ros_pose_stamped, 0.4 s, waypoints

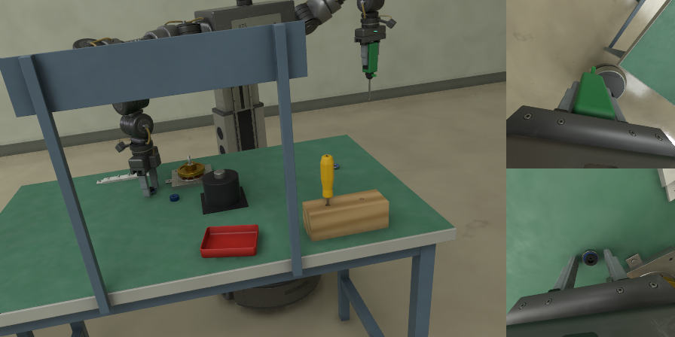R 384 -575 18, 0 0 -100, -75 67 0, 48. L 396 317 254, 0 0 -100, 0 -100 0, 42. Base. Camera 1594 -835 575, -81 42 -41, 49 86 -10
right_pose: {position: {x: 0.3836, y: -0.5753, z: 0.0175}, orientation: {x: -0.408, y: 0.913, z: -0.001, w: 0.001}}
right_gripper: {position: 0.0484}
left_pose: {position: {x: 0.3959, y: 0.3166, z: 0.2541}, orientation: {x: 1.000, y: 0.000, z: -0.001, w: 0.002}}
left_gripper: {position: 0.0418}
base: {forward: 0.0000, left: 0.0000, turn_left: 0.000}

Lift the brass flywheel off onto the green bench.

right_pose: {position: {x: 0.3816, y: -0.5527, z: 0.0859}, orientation: {x: -0.408, y: 0.913, z: -0.001, w: 0.002}}
right_gripper: {position: 0.0548}
left_pose: {position: {x: 0.3957, y: 0.3167, z: 0.2552}, orientation: {x: 1.000, y: 0.000, z: -0.001, w: 0.002}}
left_gripper: {position: 0.0301}
